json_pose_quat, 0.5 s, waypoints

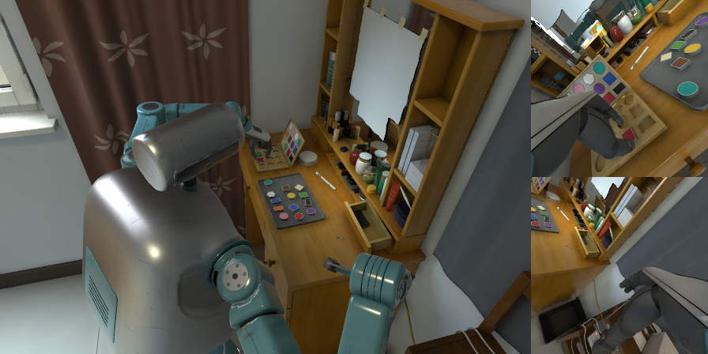R 332 -436 226, 0 0 -100, 100 0 0, 96, tips 15 -12 123, 21 106 124, 4 106 125. L 628 306 43, 0 0 -100, -89 46 0, 19, tips 16 -23 124, 15 -70 125, 7 -44 64. Base. Camera -105 -576 877, 50 58 -64, 76 -65 0
{"right": {"position": [0.332, -0.436, 0.226], "rotation": [0.000, 0.707, 0.707, -0.001], "gripper": 0.096, "thumb": [0.015, -0.012, 0.123], "index": [0.021, 0.106, 0.124], "middle": [0.004, 0.106, 0.125]}, "left": {"position": [0.628, 0.306, 0.043], "rotation": [0.000, 0.521, -0.854, 0.001], "gripper": 0.019, "thumb": [0.016, -0.023, 0.124], "index": [0.015, -0.070, 0.125], "middle": [0.007, -0.044, 0.064]}, "base": [0.000, 0.000, 0.000]}

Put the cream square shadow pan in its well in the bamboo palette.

{"left": {"position": [0.632, 0.122, 0.053], "rotation": [0.000, 0.746, -0.666, -0.001], "gripper": 0.020, "index": [0.015, -0.071, 0.125], "middle": [0.006, -0.043, 0.073]}}
